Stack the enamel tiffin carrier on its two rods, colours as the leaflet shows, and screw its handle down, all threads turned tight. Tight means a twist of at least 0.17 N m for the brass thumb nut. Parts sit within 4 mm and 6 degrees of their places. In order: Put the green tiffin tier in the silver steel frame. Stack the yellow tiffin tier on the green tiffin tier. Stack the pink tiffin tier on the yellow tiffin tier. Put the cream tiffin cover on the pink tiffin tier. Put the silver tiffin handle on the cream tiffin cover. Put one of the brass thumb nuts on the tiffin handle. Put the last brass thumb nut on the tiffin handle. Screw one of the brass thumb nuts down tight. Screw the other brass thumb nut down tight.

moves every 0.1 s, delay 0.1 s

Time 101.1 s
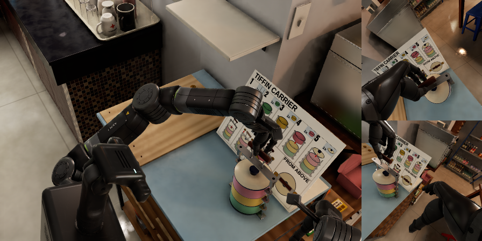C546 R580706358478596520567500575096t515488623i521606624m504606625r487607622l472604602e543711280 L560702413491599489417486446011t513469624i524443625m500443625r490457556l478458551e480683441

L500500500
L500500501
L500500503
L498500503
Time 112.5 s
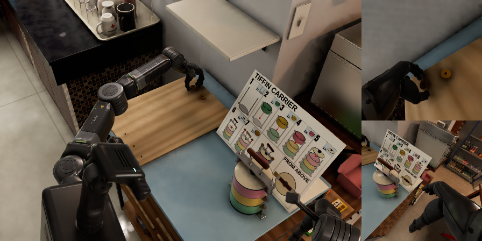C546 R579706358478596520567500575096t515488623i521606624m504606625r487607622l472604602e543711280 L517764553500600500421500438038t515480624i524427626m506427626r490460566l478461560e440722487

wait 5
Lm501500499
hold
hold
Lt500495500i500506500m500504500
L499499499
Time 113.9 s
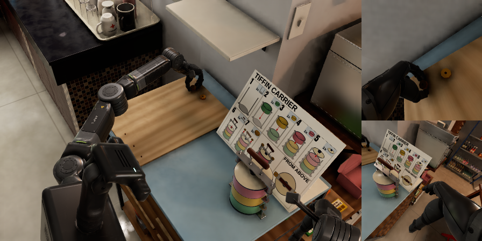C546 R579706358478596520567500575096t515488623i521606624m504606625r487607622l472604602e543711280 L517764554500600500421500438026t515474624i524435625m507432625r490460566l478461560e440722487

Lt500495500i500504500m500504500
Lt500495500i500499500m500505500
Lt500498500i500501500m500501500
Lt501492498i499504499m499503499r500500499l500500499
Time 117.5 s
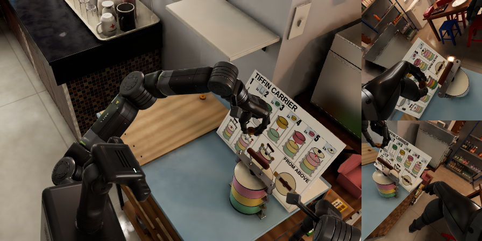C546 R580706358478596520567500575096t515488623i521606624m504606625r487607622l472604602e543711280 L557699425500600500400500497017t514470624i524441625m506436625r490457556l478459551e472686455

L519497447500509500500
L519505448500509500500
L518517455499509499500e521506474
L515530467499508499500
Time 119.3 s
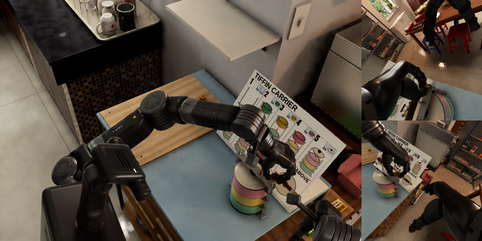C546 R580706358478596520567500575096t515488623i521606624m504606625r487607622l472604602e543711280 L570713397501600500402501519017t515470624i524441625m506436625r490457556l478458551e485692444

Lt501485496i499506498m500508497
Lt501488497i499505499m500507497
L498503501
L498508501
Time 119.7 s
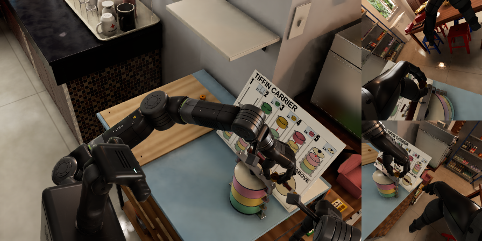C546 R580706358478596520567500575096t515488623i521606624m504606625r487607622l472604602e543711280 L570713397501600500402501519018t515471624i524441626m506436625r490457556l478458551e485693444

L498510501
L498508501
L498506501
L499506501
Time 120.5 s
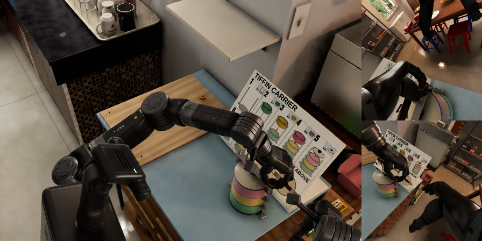C546 R580706358478596520567500575096t515488623i521606624m504606625r487607622l472604602e543711280 L570720397501600500402501519018t515471624i524441626m506436625r490457556l478458551e485696446

hold
L498499500t500493498i499503499m500504499
L498498500t500499500i500501500m500501500
Lt500501500i500499500m500499500
Lt500502500i500498500m500498500
Lt500502500i500498500
Lt500503500i500497500m500498500
Lt500507500i500489500m500493500r500501502l500501501
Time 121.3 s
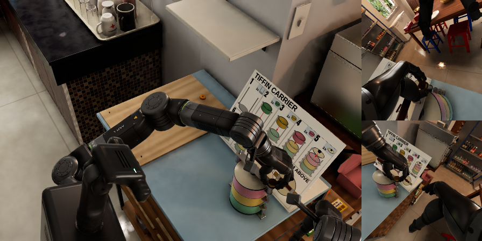C546 R580706358478596520567500575096t515488623i521606624m504606625r487607622l472604602e543711280 L569720397501600500402501519023t515474625i524438626m506433626r490457556l478458551e485696447

Lt500505500r500502506l501502505
Lm500496500r500501504l501501503
Ri501500500r500492501l500499501 Li500498500r500503504l501502505
Ri502500500m501500500r500462496l502480507 Lr500502504l500500503
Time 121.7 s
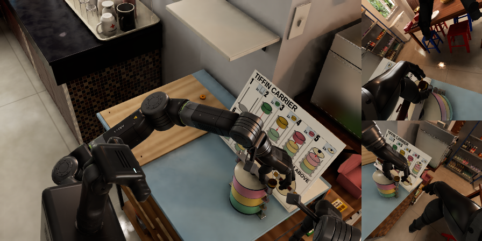C546 R580706358478596520567500575096t515488623i521606624m504606625r487605622l472604602e543711280 L569720397501600500402501519036t515479625i524428626m506428626r490459561l478460555e485696447

Rm502500500r502437471l505448498
Ri502500500m502500500r502446450l507437471 Lt500499500l500500502
Rr502472451l505457452 Lr500500502
Rr501495472l502486460
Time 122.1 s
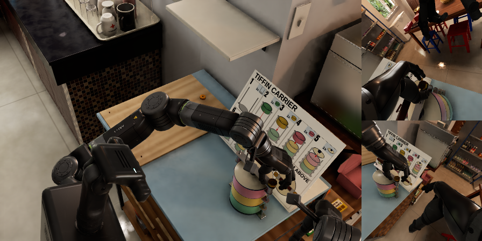C546 R580706358478596520567500575096t515488623i524605624m506606625r490540577l479538579e543711280 L569720397501600500402501519035t515478625i524428626m506428626r490461564l478460558e485696447

Rl500500482 Lr500499501l501500501
Rr500501497l500501496 L499499501r500499501
Rt500505501i500492501m500494500r500500498l501500498 L499494501t500502500i500499500m500499500
Rt500511501i500486501m500489500 L499485500e500492494
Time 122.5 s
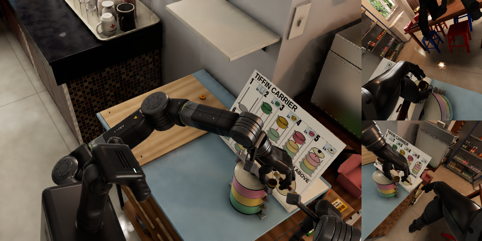C546 R580706358478596520567500575096t515489623i524603625m506605625r490541567l478539561e543711280 L570719397501600500402501519035t515478625i524428626m506428626r490460566l479460559e485696446

Rt500511501i500486501m500488500 L498471502e498483489
Rt500513500i500489500m500488500 L496457505500499500500e498480485
Rt500512500i500489500m500488500 L491456516500498500500e493481493
Rt500513500i500489500m500488500 L483465532500498500500
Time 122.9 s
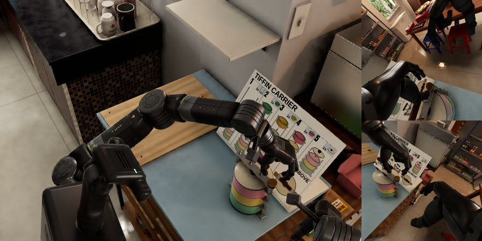C546 R580706358478596520567500575069t515504624i524586626m506589625r490540566l479539560e543711280 L568705399500600500402500518038t515480625i524427626m506427626r490460566l479460559e483689443

Rt500513500i500489500m500488500 L477481548500497500500
Rt500512500i500489500m500488500 L475495554500496500500
Rt500510500i500495500m500493500 L476504554500496500500
Rt500502500i500496500m500495500 L476509553500496500500e474512537
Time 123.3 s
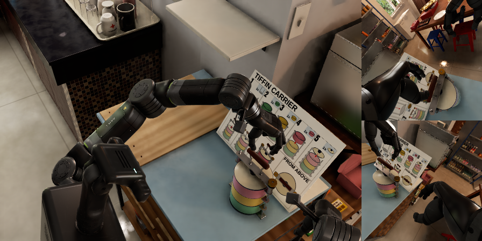C546 R579706358478596520566500575043t515517624i524574626m506576625r490540566l479539560e543711280 L561701417501600500401501514038t515480625i524427626m506427626r490460566l479460559e476688453

Rt500502500m500497500 L477512553500496500500e473514535
Rt500502499i500496499 L477514553500496500500e473514532
Rt501512497i499493498m500494498r500500498l500501498 L478516553500496501500e472516529
Rt500501500i500499500m500499500r501500500l500501500 L479518553500495501500e473517526
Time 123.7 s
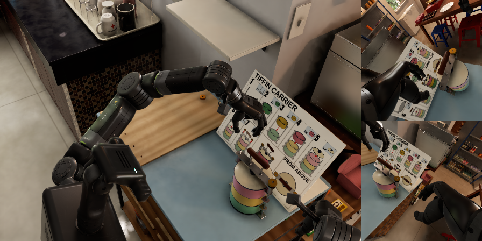C546 R579706358478596520567500575032t515523623i524569625m506572625r490540566l479539559e543711280 L551707441501600500400501508038t515480625i524427626m506427626r490460566l479460559e462695470

Rt500507499i500497500m500496499r500500499l500500499 L480519553500495500500e474518524
Rt499495502i500504501m500502501r500500501l500500501 L481521552500495500500e474518521
L481520552500495500500
L481522551500495501500
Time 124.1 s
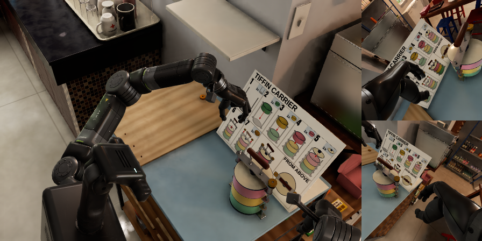C546 R580706358478596520567500575032t515524624i523570625m506571625r490540566l478539559e543711280 L543716462501600500400501500038t515480625i524427626m506427626r490460566l479460559e450702479

Rt500498500 L482522552500496500500
L483523552501496500500
L485523551501495500500e481513509
L486524551500495500500
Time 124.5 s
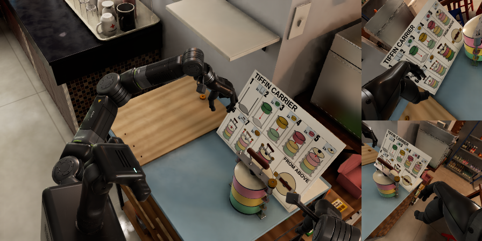C546 R579706358478596520567500575035t515522624i523571625m506571625r490540566l478539559e543711280 L538724480500600500400500495038t515480625i524427626m506427626r490460566l479460559e443708484

L486525551500495500500
L486526551500495500500
L487526551500495500500
L489526550501496500500
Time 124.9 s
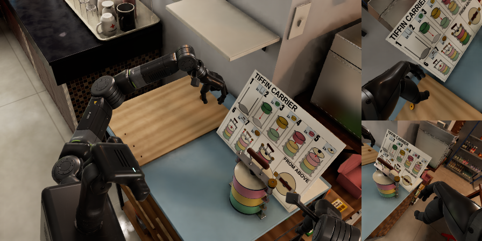C546 R579706358478596520567500575035t515522624i523571625m506571625r490540566l478539559e543711280 L532736504500600499401500487038t515480625i524427626m506427626r490460566l479460559e436715487

L489526550501496500500e500509501
L491526550501496500500e505507499
L492526549500496500500e513507498
L494526546500496500500e519508496
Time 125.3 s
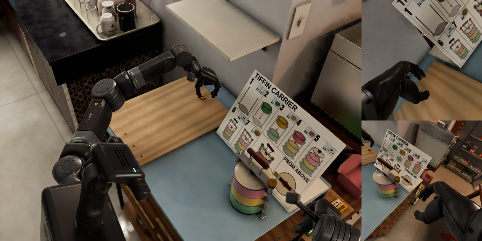C546 R579706358479596520567500575035t515522624i523571625m506571625r490540566l478539559e543711280 L528748525500600499402500482038t515480625i524427626m506427626r490460566l479460559e438718487

L495522539501497500500e522506495
L496515528501498500500
L497508516
L498503506501499500500
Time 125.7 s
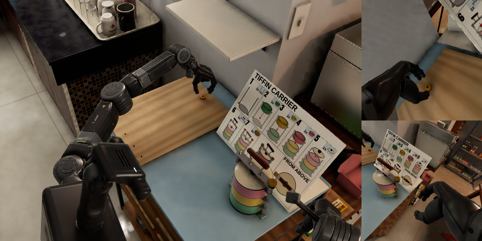C546 R579706358479596520567500575035t515522624i523571625m506571625r490540566l478539559e543711280 L527755538500600499402500479038t515480625i524427626m506427626r490460566l479460559e445720485

hold
hold
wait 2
L500498498
L500498497
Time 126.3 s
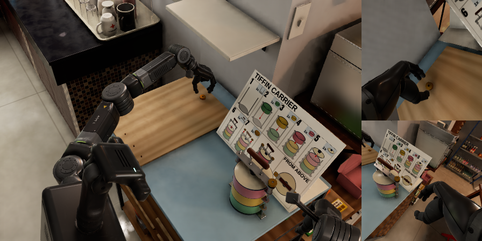C546 R579706358478596520567500575035t515522624i523571625m506571625r490540566l478539559e543711280 L527755538500600500402500479038t515480625i524427626m506427626r490460566l479460559e445720485

hold
hold
hold
L499505499
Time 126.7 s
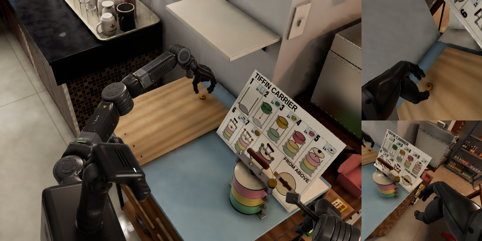C546 R579706358478596520567500575035t515522624i523571625m506571625r490540566l478539559e543711280 L527755538500600500402500479038t515480625i524427626m506427626r490460566l479460559e445720485

L499512499
L499516499
L499515499
L499512498
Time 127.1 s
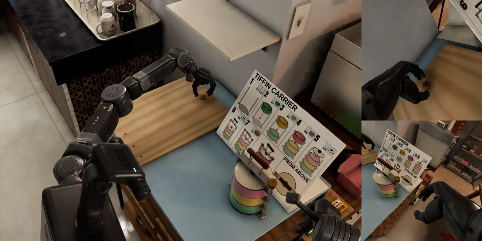C546 R579706358478596520567500575035t515522624i523571625m506571625r490540566l478539559e543711280 L527761538500600500402500479038t515480625i524427626m506427626r490460566l479460559e444723486

L499509498
L499505499
hold
L499499498500499500500
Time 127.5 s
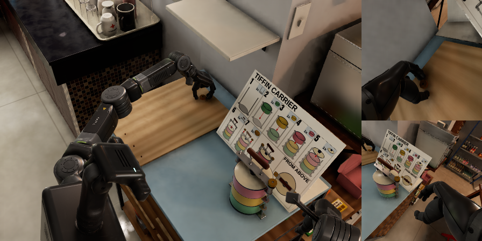C546 R579706358478596520567500575035t515522624i523571625m506571625r490540566l478539559e543711280 L527764538500600500402500479038t515480625i524427626m506427626r490460566l479460559e443725486

hold
L499498499
hold
hold
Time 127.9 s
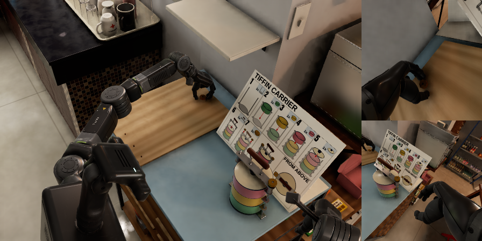C546 R579706358478596520567500575035t515522624i523571625m506571625r490540566l478539559e543711280 L527764538500600500403500478038t515480625i524427626m506427626r490460566l479460559e443725486

Lt500494500i500507500m500506500
hold
Lt500494500i500507500m500506500
Lt500495500i500507500m500506500
Lt500495500i500507500m500506500
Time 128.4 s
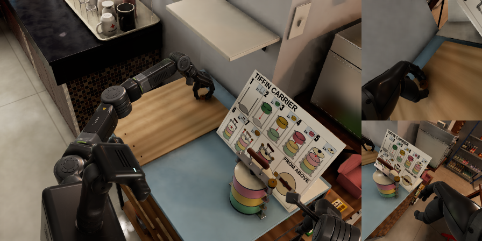C546 R579706358478596520567500575035t515522624i523571625m506571625r490540566l478539559e543711280 L527764538500600500403500478025t515474625i524434626m506433626r490460566l479460559e443725486

Lt500495500i500508500m500506500
Lt500497499i499503499m500502499
Lt501490497i499505498m500505497r500500498l500500499
Lt502483495i498507497m499507496r500500497l500500497
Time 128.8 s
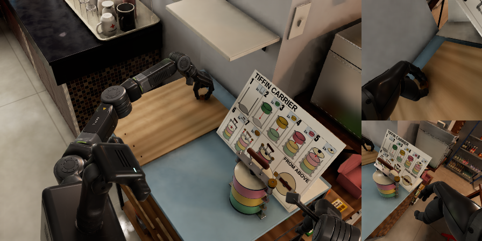C546 R579706358478596520567500575035t515522624i523571625m506571625r490540566l478539559e543711280 L527764538500600500403500478020t515473625i524439626m506436626r490460566l479460559e443725486

Lt502486496i499506497m500506497
L499495498i499506498r500500497
L499489498t501488497r500500497l501499498
L500480493l501499498
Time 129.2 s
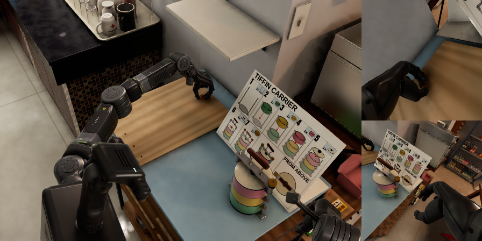C546 R579706358478596520567500575035t515522624i523571625m506571625r490540566l478539559e543711280 L527764538500600500403500478018t515471624i524439625m507437625r490460563l479460556e443725486

L502472484m499506498r500500497l501499498
L504465472500499500500l500500498
L506463462r500499497l500500498e488485502
L507463456500498500500t501486496i498507498m500507498l500500498e489484501
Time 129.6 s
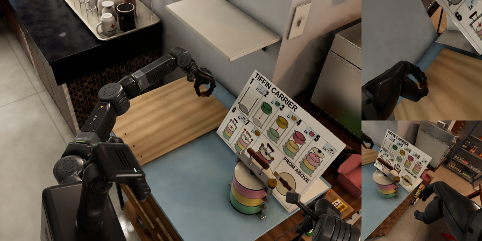C546 R579706358478596520567500575035t515522624i523571625m506571625r490540566l478539559e543711280 L528752530500600500403500477018t515471624i524439626m506437625r490460559l479459554e439720487

L508465454500497500500t501485495i498508497m500507497
L508466452499497500500t501483495i498509497m500508497r499499499l500499498
L508469451499497500500r499499499
L509469450500496500500
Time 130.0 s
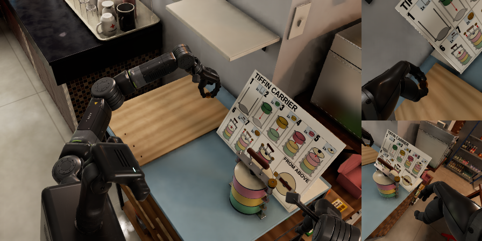C546 R579706358478596520567500575035t515522624i523571625m506571625r490540566l478539559e543711280 L531741514500600500404500474018t515471624i524439625m506437625r490459557l479459552e436715487

L509471450500496500500r500499499e509485496
L508472450500496500500e511482494
L509474448499495500500
L509472447499495500500
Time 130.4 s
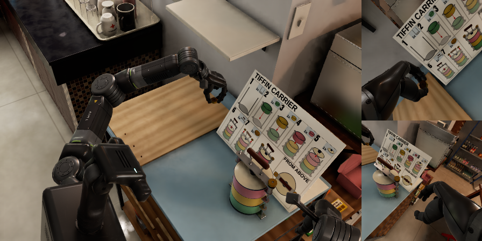C546 R580706358478596519567500575035t515522624i523572625m506571625r490540566l478539559e542711280 L535728492500600500405500467018t515471624i524439625m506437625r490458556l478458551e440708485

L509478448500494501500
L511478448500494500500
Re501500501 L511480447500494500500e523480485
L510482447500494500500e524480483
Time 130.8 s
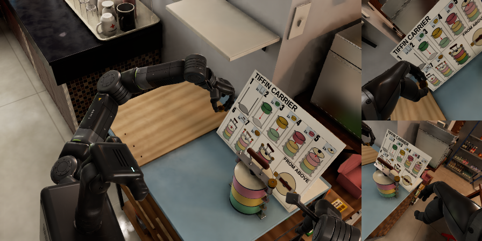C546 R580706358478596520567500575035t515522624i523572625m506571625r490540566l478539559e542711280 L540719471500600500408500460018t515471624i524439625m506437625r490458556l478458551e448701480

Re502502503 L510483446500494500500e527480480
L511484445499493500500e528480477
L511489444500493500500t500486496i499507498m500507497r500499499e530482474
L512493446500494500500t500488497i499506498m500506498e530483472
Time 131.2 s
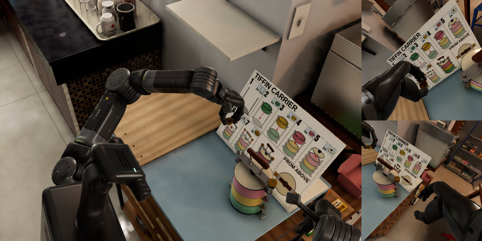C546 R579706358478596519567500575035t515522624i523572625m506571625r490540566l478539559e543711280 L543714452500600500412500452018t515471624i524439625m506437625r490458556l478458551e456695474

L511497449500495500500t500486496i499507498
L509498458500495500500t500484495i498508497m500508497
L506500469
L504500482499498500500
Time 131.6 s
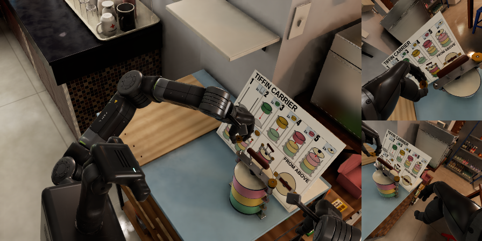C546 R580706358478596520567500575035t515522624i523572625m506571625r490540566l478539559e543711280 L549712430500600500417500445018t514471624i524440625m507436626r490457556l478458551e468689461

L501500493t502487496i499506498m499507497
Lt502488497i499505499m499506498
hold
hold
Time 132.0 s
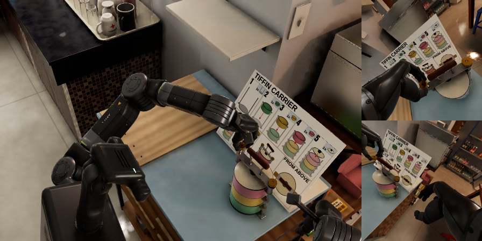C546 R580706358478596520567500575035t515522624i523572625m506571625r490540566l478539559e543711280 L550713427500600499417500444019t514471624i524439626m506436626r490457556l478458551e470689460

Li499506498
hold
L498499501
L498499502
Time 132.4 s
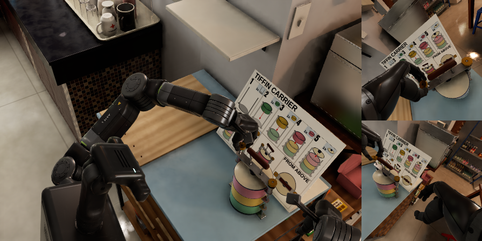C546 R580706358478596520567500575035t515522624i523572625m506571625r490540566l478539559e543711280 L550712426500600499417500444018t514471624i524439626m506436626r490457556l478458551e470689460

hold
L498499501
hold
hold
L499504501
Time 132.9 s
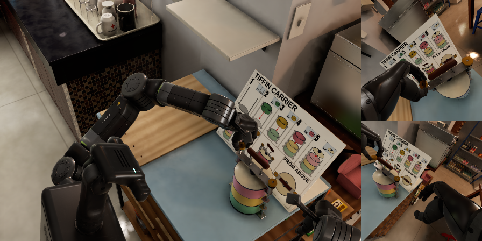C546 R580706358478596520567500575035t515522624i523572625m506571625r490540566l478539559e543711280 L549713427500600499417500444018t514471624i524439626m506436626r490457556l478458551e469689460

L499509502
L499510502
L499507501
L499505500
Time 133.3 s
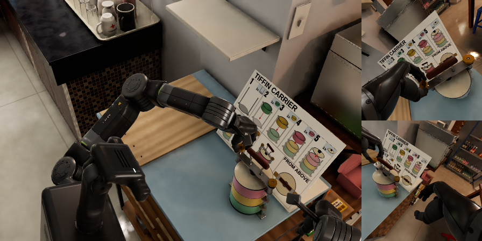C546 R580706358478596520567500575035t515522624i523572625m506571625r490540566l478539559e543711280 L550716427500600499417499444018t514471624i524439626m506436626r490457556l478458551e469691462

L499506500
L499507500
L499507501
L498504501
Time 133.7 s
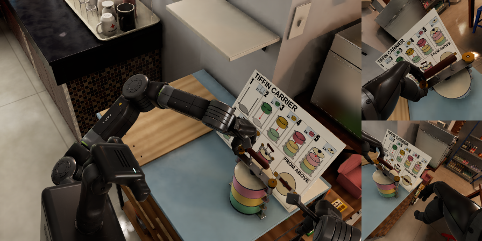C546 R580706358478596520567500575035t515522624i523572625m506571625r490540566l478539559e543711280 L550719427500600499417500444018t514471624i524439626m506436626r490457556l478458551e470692463

hold
L498499500
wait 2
L498498500t500494499i500503499m500503499
Lt500501500i500501500m500501500
L498497500i500499500m500499500
Lt500502500i499498500m500498500
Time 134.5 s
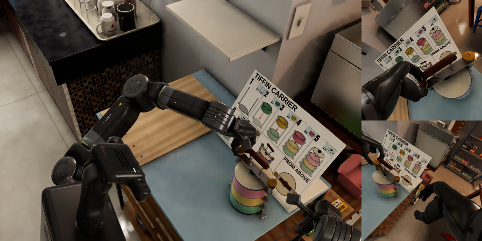C546 R580706358478596520567500575035t515522624i523572625m506571625r490540566l478539559e543711280 L550719427500600499417500444021t515472624i524438626m506435626r490457556l478458551e470692463

Lt500502500i499498500m500498500
Lt500503500i500497500m500498500
L499499501t500506500i500490499m500494499r500501504l500501503
Lt500504500r500501503
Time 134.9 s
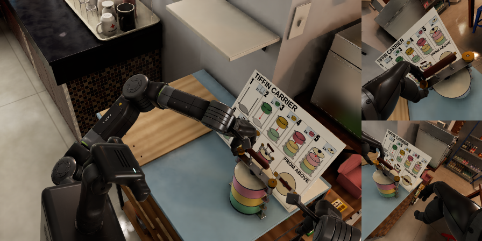C546 R579706358478596520567500575035t515522624i523572625m506571625r490540566l478539559e543711280 L550719427500600499417500444028t514476624i524433626m506432626r490457556l478459551e469692463

R498499502 Li500494499r500502507l501502506
R497499509500498500500 L499500500499498499500t501501500i500499500m500499500r500501504l500501503
R495499518500496500500 L498500501499495498500
R493500530500493500500 L497500501497491496500r500500502l500500502e498499501
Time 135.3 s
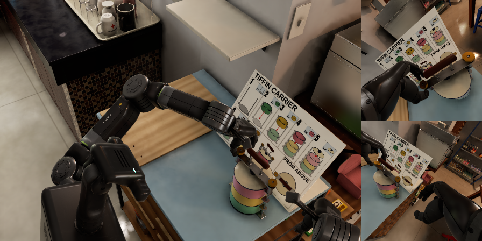C546 R579706361478596519565500576035t515522624i523572625m506571625r490540566l478539559e543711282 L550719427501600499419500442035t515478624i524427625m506428625r490459562l478460556e470692463

R492501539500491500500 L497499502496489495500i500501500r500500502
R491501545500490500500 L497499501495488494500
R490500545500490500500 L497499502495487494500r500500502l500500502
R490501545500490500500 L497500501495487494500
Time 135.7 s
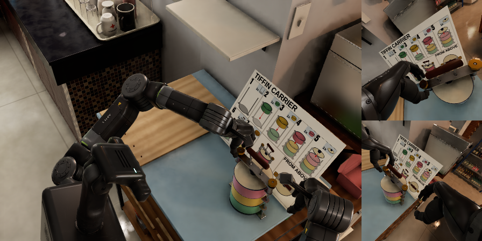C546 R576707378475596516554500584035t515522624i523572625m506571625r490540566l478539559e546709296 L549720428509599493430502429035t515478624i524428625m506428625r490459564l478460558e468692463

R490502543500491499500 L497500501496487495500
R490507537500493499500 L497500500496488495500r500501501l501500501
R490511529500495500500 L497500500495488494500
R491515520 L497500500495487494500
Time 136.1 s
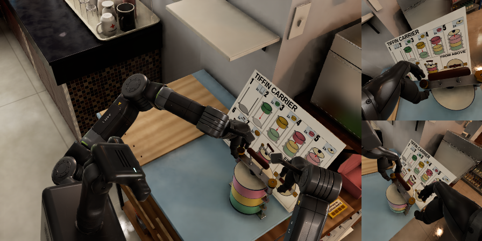C546 R572710393474596513545501590035t515522624i523572625m506571625r490540566l478539559e547709308 L549720428519598489443502418035t515478624i524428625m506428625r490460566l479461560e468693464

R491516514 L497500500496488495500e500500500
R493516509 L498500499497491496500
R495515506 L498499499498494497500
R496514503 L498500500499496499500
